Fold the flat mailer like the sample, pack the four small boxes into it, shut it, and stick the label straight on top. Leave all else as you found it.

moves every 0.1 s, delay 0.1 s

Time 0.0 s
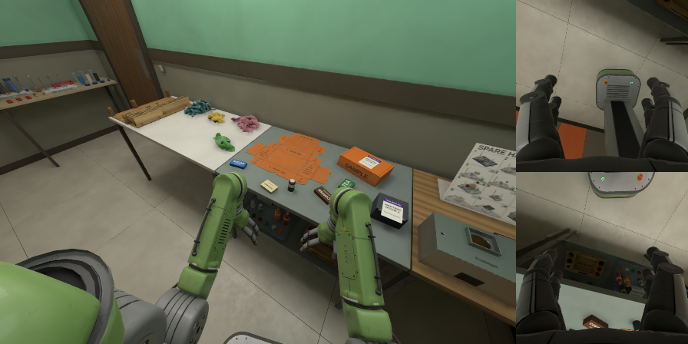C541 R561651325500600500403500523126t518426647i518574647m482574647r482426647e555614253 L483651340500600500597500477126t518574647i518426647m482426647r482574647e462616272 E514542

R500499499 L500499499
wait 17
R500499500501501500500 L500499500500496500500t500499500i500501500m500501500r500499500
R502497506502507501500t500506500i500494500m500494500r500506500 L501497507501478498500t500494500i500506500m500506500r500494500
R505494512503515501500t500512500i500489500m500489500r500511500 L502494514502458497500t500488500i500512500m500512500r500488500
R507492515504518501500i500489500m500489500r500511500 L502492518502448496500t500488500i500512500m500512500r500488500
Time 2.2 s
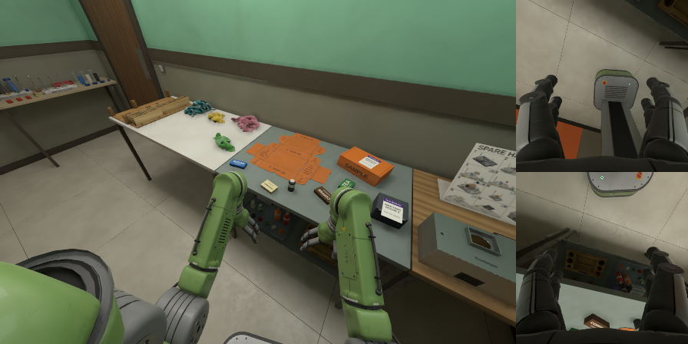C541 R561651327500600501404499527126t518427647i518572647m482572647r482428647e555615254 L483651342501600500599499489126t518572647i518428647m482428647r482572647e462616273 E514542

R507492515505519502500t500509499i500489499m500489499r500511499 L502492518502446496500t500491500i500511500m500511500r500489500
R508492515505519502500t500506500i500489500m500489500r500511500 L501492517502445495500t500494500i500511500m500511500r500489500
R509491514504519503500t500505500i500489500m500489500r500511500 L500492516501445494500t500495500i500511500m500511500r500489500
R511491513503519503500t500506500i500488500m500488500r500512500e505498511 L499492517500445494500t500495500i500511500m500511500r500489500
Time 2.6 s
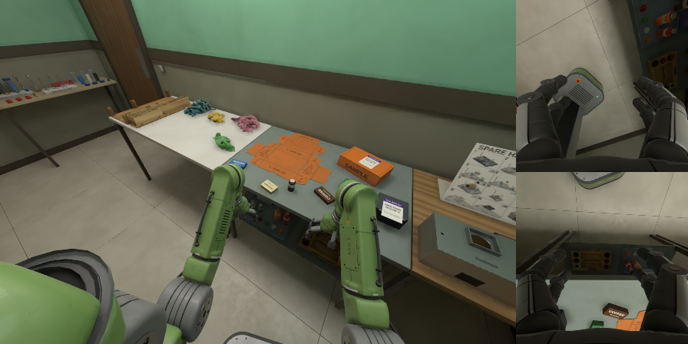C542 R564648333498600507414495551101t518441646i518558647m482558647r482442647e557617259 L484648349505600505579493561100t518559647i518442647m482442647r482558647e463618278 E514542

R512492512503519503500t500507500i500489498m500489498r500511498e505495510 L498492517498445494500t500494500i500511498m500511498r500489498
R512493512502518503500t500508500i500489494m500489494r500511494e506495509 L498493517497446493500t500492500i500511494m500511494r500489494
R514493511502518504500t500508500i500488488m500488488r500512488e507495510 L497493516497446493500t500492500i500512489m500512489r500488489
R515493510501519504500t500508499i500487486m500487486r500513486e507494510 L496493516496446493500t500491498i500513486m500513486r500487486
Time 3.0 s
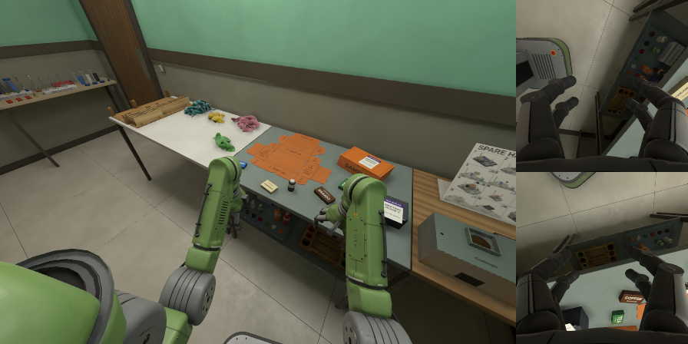C541 R568645339496599511431489572079t518449647i518543645m482543645r482457645e559615263 L484645357509599508513491599079t518552647i518457645m482457645r482543645e464618285 E514542

R516493509500519504500t500509494i500489489m500489489r500511489e508493510 L495493515495445493500t500491494i500511489m500511489r500489489
R516494508500519504500t500509491i500489494m500489494r500511494e508493511 L494494514494445493500t500491491i500510494m500510494r500490494
R517494507499518505500t500510488i500490498m500490498r500510498e509492510 L492495513493446494500t500491488i500509498m500509498r500491498
R518494505498518505500t500511489i500488500m500488500r500512500 L491495513492446494500t500489489i500512500m500512500r500488500
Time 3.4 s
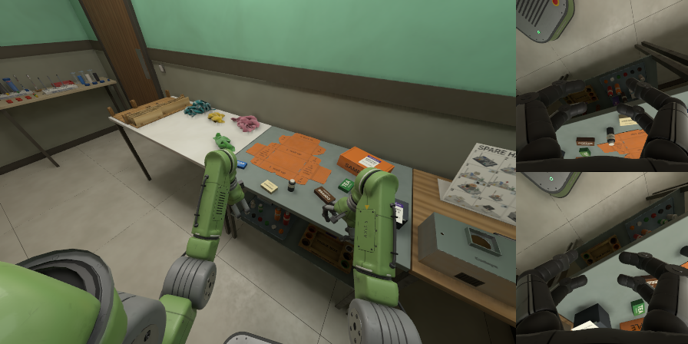C542 R575642343493599513454485588053t518460642i518529631m482529631r482471631e562613267 L482643364512599509439500579053t518540642i518471631m482471631r482529631e463616291 E514542

R519495504497518504500t500510492i500489500m500489500r500511500 L491495513491446494500t500490493i500511500m500511500r500489500
R520497502497518504500t500508496i500495500m500495500r500505500 L490495512491446495500t500492497i500505500m500505500r500495500
R519496502497518504500t500508499i500496500m500496500r500504500 L489495511490446495500t500492499i500504500m500504500r500496500
R520496500496517504500t500510500 L488496509490446496500t500491500
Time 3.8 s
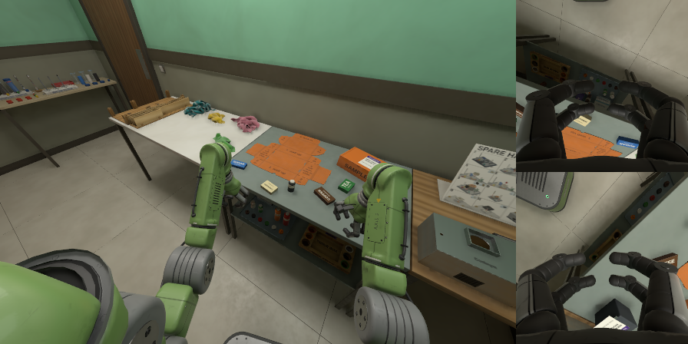C542 R583641346490599511479487597028t518473630i518517631m482517631r482483631e566611272 L478642369514599506402513513029t518528631i518483631m482483631r482517631e462613296 E514542

R520497499495516504500t500502500i500497499m500497499r500503499 L487497508489446497500t500497499i500502499m500502499r500498499
R520498498495516504500t500507496i500487493m500487493r500513493 L485497508488446498500t500495497i500510495m500510495r500490495
R520498497495516503500t500503500i500499500m500499500r500501500 L485497507487447499500t500498500i500501500m500501500r500499500
R520498497495515503500t500505498i500496498m500496498r500504498 L484498506487447499500t500495501
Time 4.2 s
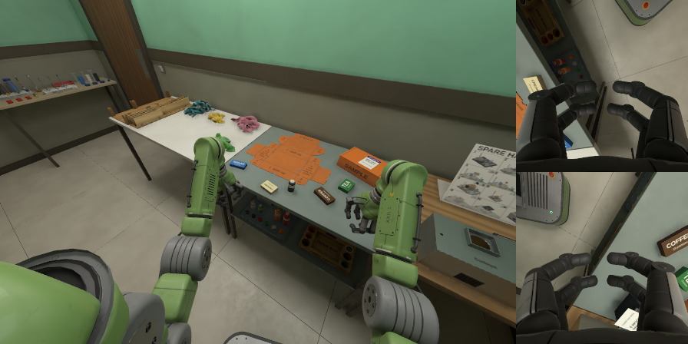C542 R592640346486599507507494600012t518481629i518510628m482510628r482490628e572606276 L472640374516599500428512431016t518520629i518488629m482488629r482512629e459607302 E514542

R518499496495514503500t500503502i500507503m500507503r500493503 L484498505488450500500t500494499i500505498m500505498r500495498
R511499497497509502500t500502501i500505502m500505502r500495502 L489499502493468500500t500497500i500498501m500498501r500502501
R504499498 L496499500498487500500
L499499498500498500500i500495502m500495502r500505502
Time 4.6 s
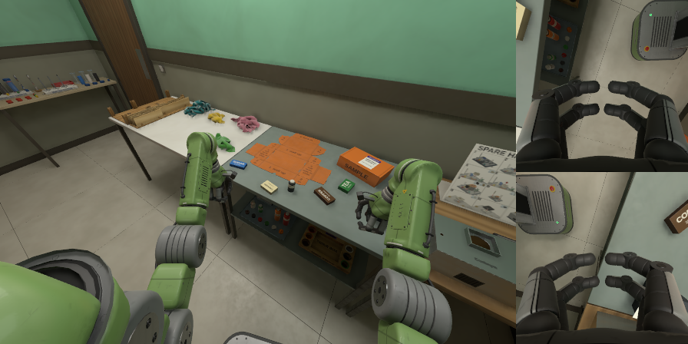C542 R598640345483598504523500597012t518485630i518513629m482513629r482487629e575604277 L467640375517598496475500403009t518514629i518490629m482490629r482510629e457604305 E514542

hold
L500499499
R499499499
hold
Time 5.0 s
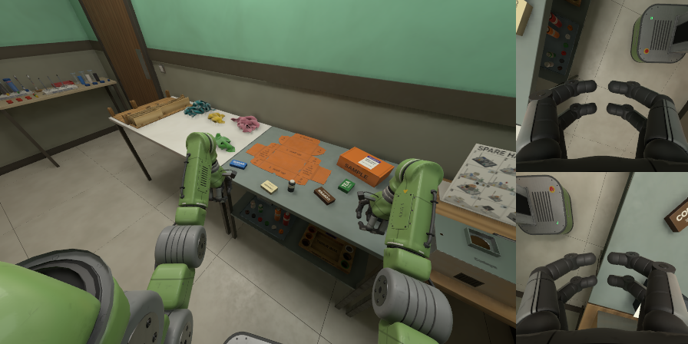C542 R598640345483599504523500597014t518485630i518515630m482515630r482485630e575604277 L467640375517598496477500403014t518515630i518485631m482485631r482515631e457604305 E514542

hold
L500498498
hold
hold
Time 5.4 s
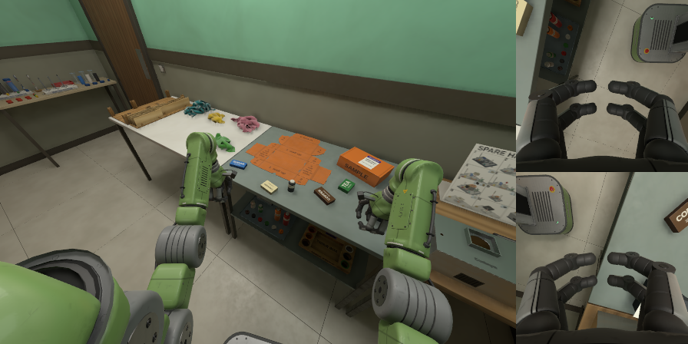C542 R598640345483599504523500597014t518485630i518515630m482515630r482485630e575604277 L467640375517598496477500403014t518515630i518485631m482485631r482515631e457604305 E514542

hold
B501501499
B505504498
B511508495
B518513492
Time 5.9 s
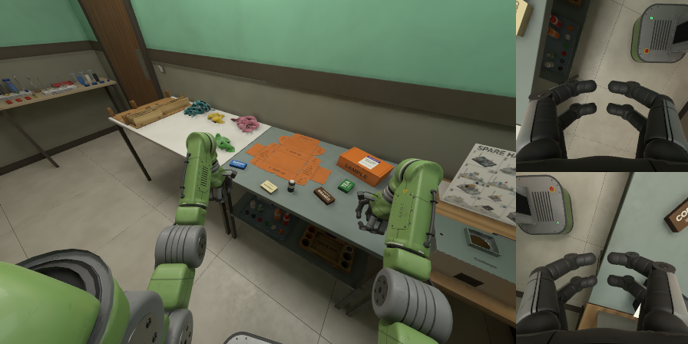C541 R598640345483598504523500597014t518485630i518515630m482515630r482485630e575604279 L467639376517598496477500403014t518515630i518485631m482485631r482515631e456604307 E514542

B523517489
B529521487
B534524485
B539528483
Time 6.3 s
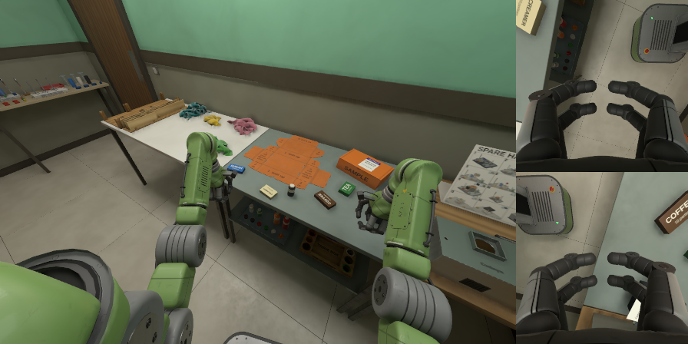C541 R598640345483598504523500597014t518485630i518515630m482515630r482485630e575604280 L467640376517598496477500403014t518515630i518485631m482485631r482515631e456604308 E514542

B543531480
B547534478
B551536477
B554538476
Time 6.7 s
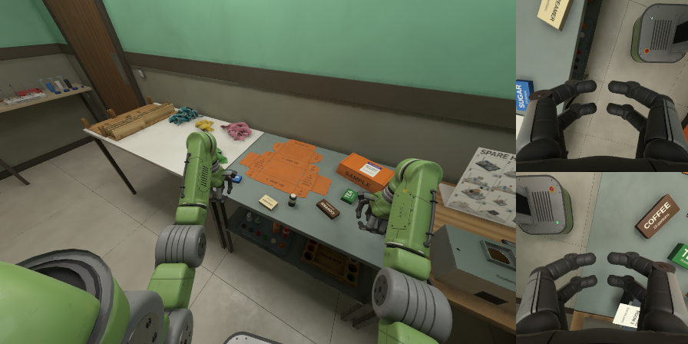C541 R598640345483599504523500597014t518485630i518515630m482515630r482485630e574604281 L467640376517598496477500403014t518515630i518485631m482485631r482515631e456604309 E514542

B557540474
B558541473
B559542473
B560542474
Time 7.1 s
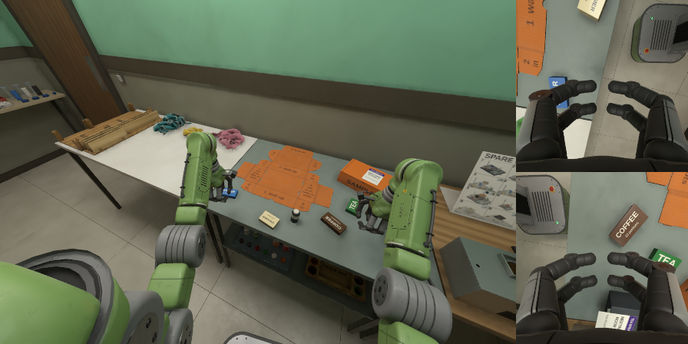C542 R598640345483599504523500597014t518485630i518515630m482515630r482485630e575604280 L467640375517598496477500403014t518515630i518485631m482485631r482515631e456604309 E514542

B560542473
B558541473
B557540474
B555539476
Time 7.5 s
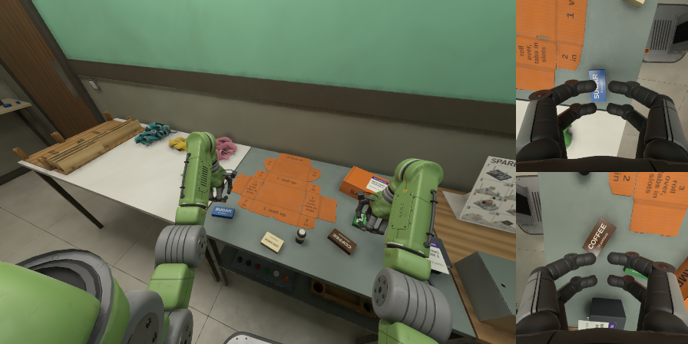C542 R598640345483599504523500597014t518485630i518515630m482515630r482485630e575604279 L467640375517598496477500403014t518515630i518485631m482485631r482515631e457604308 E514542

B552537477
B549535477
B545532479
B541529481
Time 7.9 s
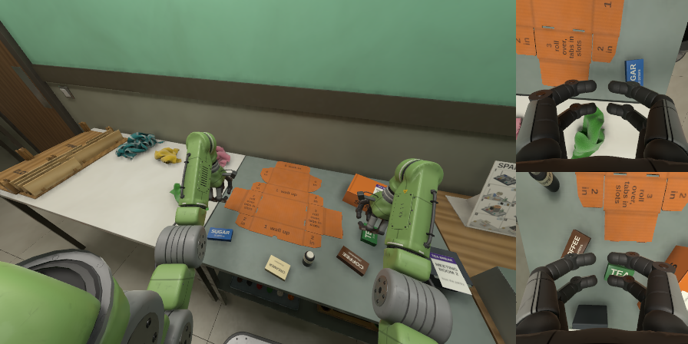C542 R598640344483599504523500597014t518485630i518515630m482515630r482485630e575604279 L467640375517598496477500403014t518515630i518485631m482485631r482515631e457603307 E514542

B536525484
B531522486
B525519489
B519515491
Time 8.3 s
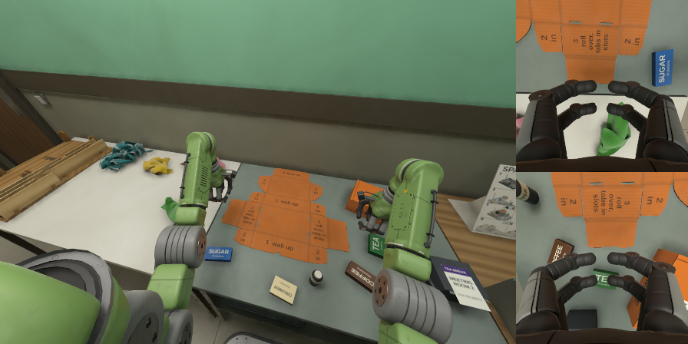C542 R598640344483599503523500597014t518485630i518515630m482515630r482485630e575604277 L467640375517598496477500403014t518515630i518485631m482485631r482515631e457603305 E514542

B514510493
B508505496
hold
hold
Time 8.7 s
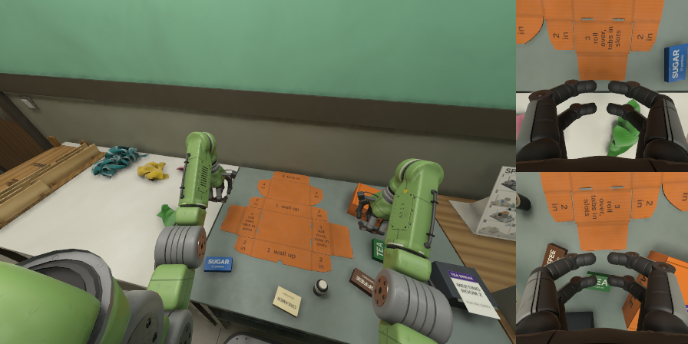C542 R598640344483599504523500597014t518485630i518515630m482515630r482485630e576604276 L467640375517598496477500403014t518515630i518485631m482485631r482515631e458603304 E514542

hold
hold
hold
hold
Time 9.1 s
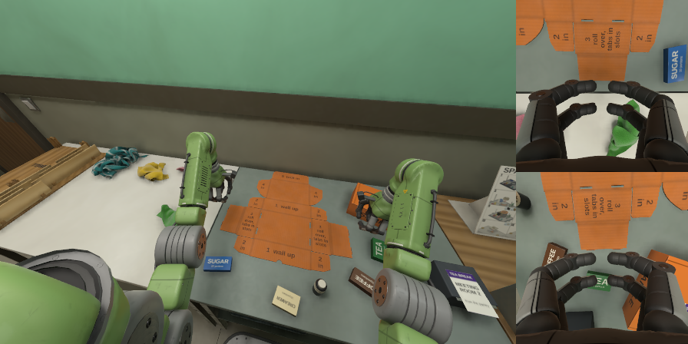C541 R598640345483598504523500597014t518485630i518515630m482515630r482485630e575604278 L467640375517598496477500403014t518515630i518485631m482485631r482515631e457604305 E514542

E494504
E475515
E454528
E443534
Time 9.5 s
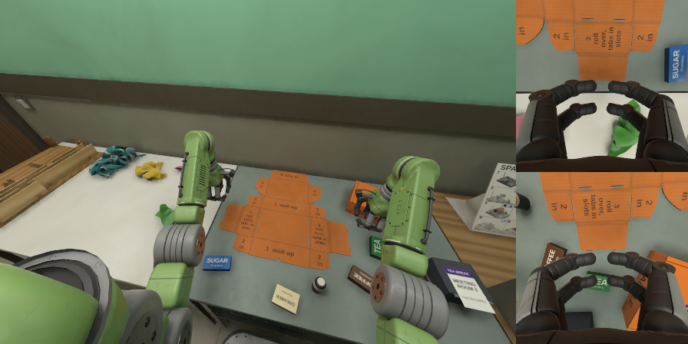C543 R593640349483599503518500598014t518485630i518515630m482515630r482485630e573603281 L461639374517598497482500402014t518515630i518485631m482485631r482515631e454603303 E511543

E454527
hold
hold
hold
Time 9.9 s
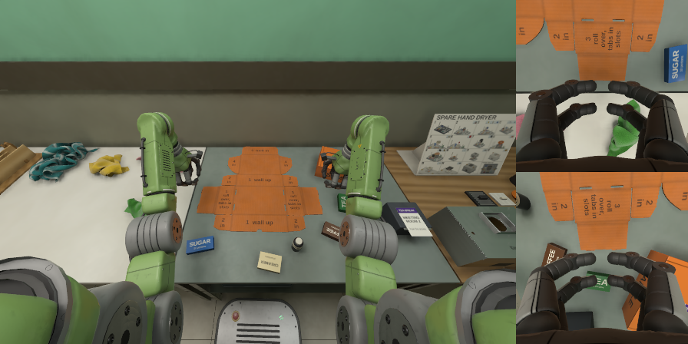C549 R571638365483599500500500600014t518485630i518515630m482515630r482485630e564602294 L436638365518598500500500400014t518515630i518485631m482485631r482515631e442602294 E500549

hold
hold
hold
R499519499e500499502 L499519498e500513499
R498540500e499500498 L498540498e500524496
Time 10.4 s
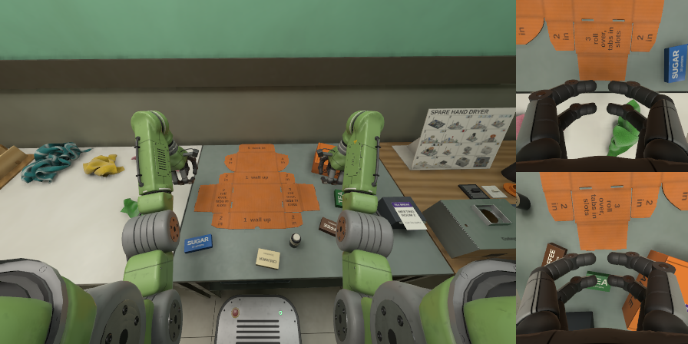C550 R570638366483599500500500600014t518485630i518515630m482515630r482485630e563602295 L435638365518598500500500400014t518515630i518485631m482485631r482515631e442602294 E500550

R497551501e498501495 L497551498500499500500e500531495
R497550501501499500500e498499496 L497550500e500531496
R497550500 L497550499
R497547500 L498547498
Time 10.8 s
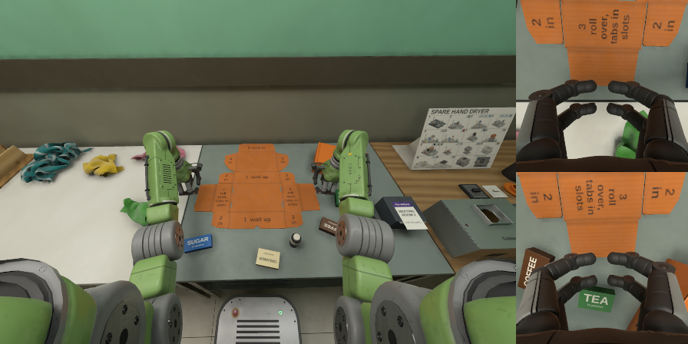C550 R569658366483598498498501600014t518485630i518515630m482515630r482485630e563601292 L434658365518598500501500400014t518515630i518485631m482485631r482515631e442612292 E500550

R498537500 L498536498
R499525499 L500525499
R500518499 L500518499
R500515499501500500500 L500515498
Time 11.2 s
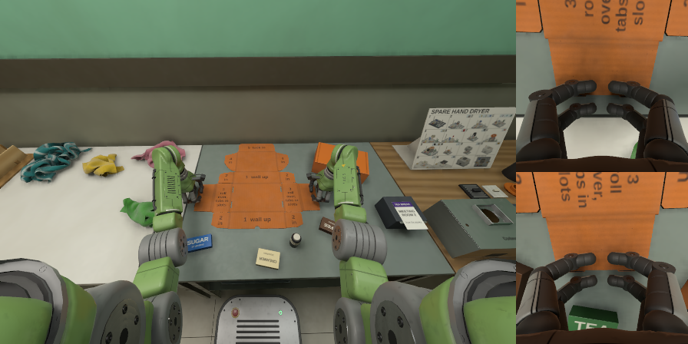C550 R568672366483598499498501600014t518485630i518515630m482515630r482485630e562608292 L434673364518598500501500400014t518515630i518485631m482485631r482515631e442620290 E500550

R500509499 L500509499
R500507498 L500507498
Rm500501502r500499502 L500507499499499500500
Lm500499502
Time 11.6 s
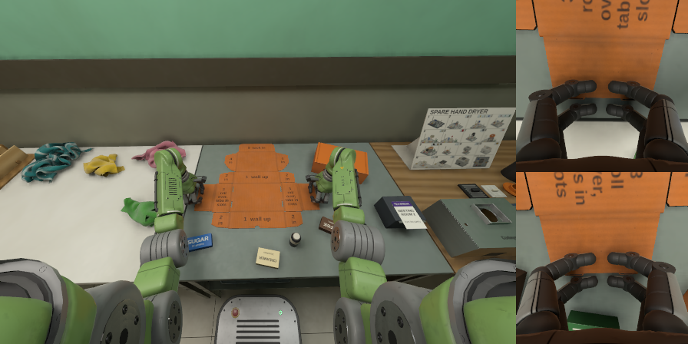C549 R568674368483599500498499600014t518485630i518515630m482515629r482486629e562610293 L433674366517599501501501400014t518515630i518485631m482486629r482514629e442622292 E500550

Rm500501503r500499503 Lr500502503
L500506498m500498503
Rr500498503 L501506498r500502504
R497503499m500502503r500498503 L505503499m500497504
R494500500m500502504r500498504 L509500500r500502504
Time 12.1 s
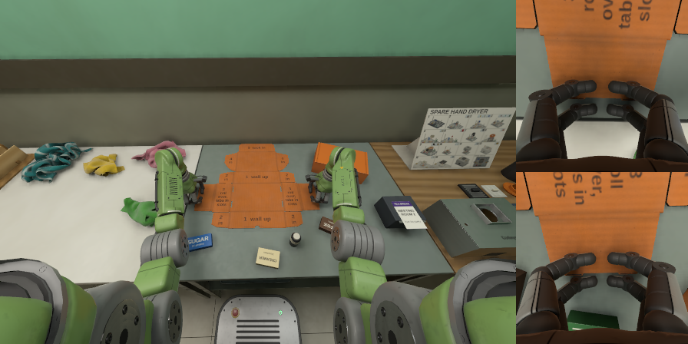C549 R568674368484599500498500600014t518485630i518515630m482514629r482486629e562609293 L434674366516599501502501400014t518515630i518485631m482486629r482514629e443622292 E500550

R493499500m500503504 L509500500r500502504
R494499499 L507499498m500497503
R496498498 L504498497r500502503
R496495498m500503502r500498502 L504495498
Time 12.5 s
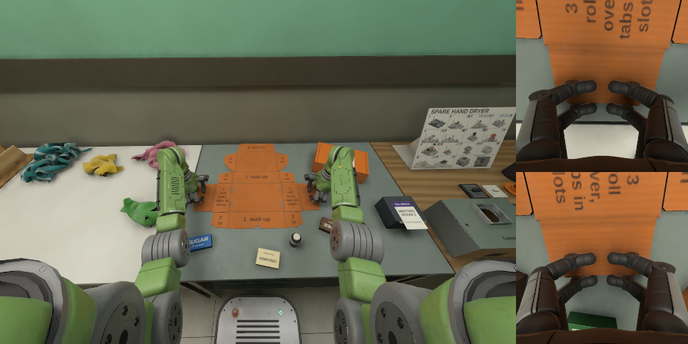C550 R566673367484599500499500600014t518485630i518515630m482514631r482485631e561609292 L436673365516599501502500400014t518515630i518485631m482485631r482514631e443622291 E500550

R495490498 L505490498r500503502
R494485498m500503501 L507485498r500503501
R491482498 L510482498m500498500
R488481498r500497501 L512481499
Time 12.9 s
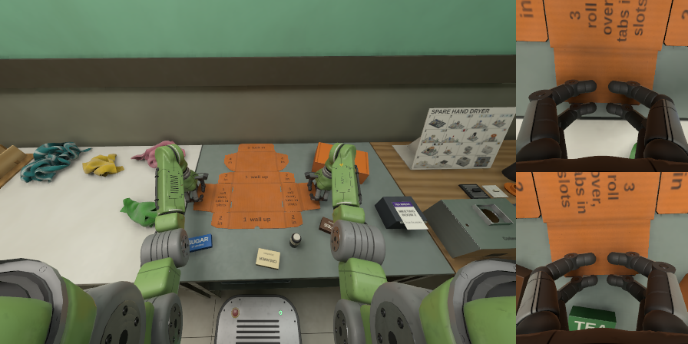C550 R566668367483599500499500600014t518485630i518515630m482515632r482486631e561607291 L436668365516599501502500400014t518515630i518485631m482485632r482514632e444620290 E500550

R485481498m500503501r500497501 L515481499r500503501
R482482498 L518482499r500503501
R479485498m500503501 L521484498
R479488498 L522487498m500498501r500503501
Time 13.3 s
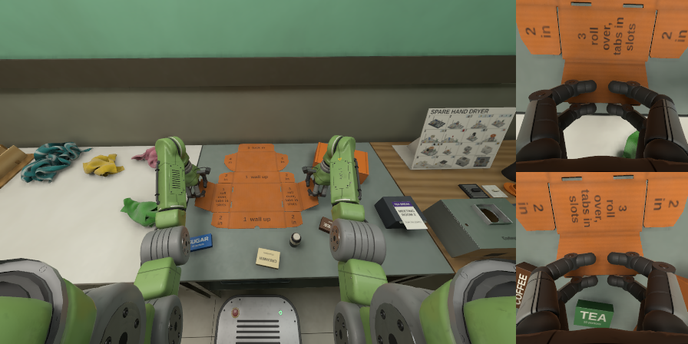C549 R561661368484599500499499600014t518485630i518515630m482515631r482486631e560605291 L441661366516599501502501400014t518515630i518485631m482485631r482515631e445617291 E500550

R481492498r500496502 L519492499
R487495499 L514495499
R495490500 L506490500
R501484502500497501500 L499484502500503499500r500503502
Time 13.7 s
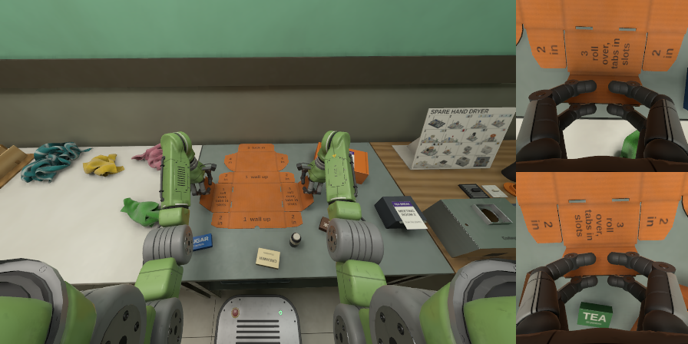C550 R555656367483599500498500600014t518485630i518515630m482516631r482484631e557603291 L447656366517599500502500400014t518515630i518485631m482484631r482516631e447615292 E500550

R503483509503486501500m500500501r500499500 L496483509503514499500m500501500r500500501
R501488514505474501500m500498499r500502499 L498488514505526499500r500498499
R498495518507465500500 L502496518506535499500
R495501520508461500500r500502499 L504501520508540500500m500501499
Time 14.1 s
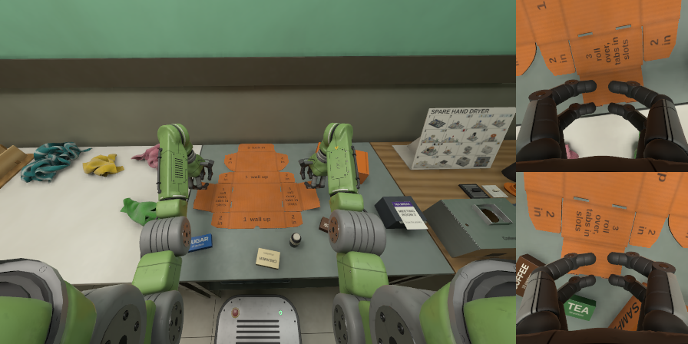C550 R556651372482598500474495596014t518485630i518515630m482516632r482483631e558599295 L446651370518598501477505403014t518515630i518485631m482484631r482516631e446611295 E500550

R494504521508459501500 L505503521509541500500
R495503521508459501500e500496513 L505503520508541499500e500487517
R495503520509459501500 L505503520508541499500e500485518
R494503520508459501500 L506503520509541499500
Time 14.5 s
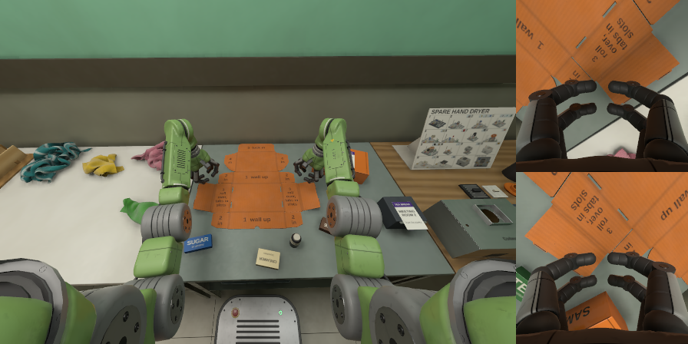C550 R553654381481598500421484559014t518485630i518515630m482516631r482484631e558596304 L448654380520598500423515439014t518515630i518485631m482485630r482515631e446605304 E500550

R494505521508459501500 L506505521509540499500
R493509521508461501500 L507509521508538499500
R489520520507469501500 L509520520507531500500
R487529518505479501500 L512529518505521500500
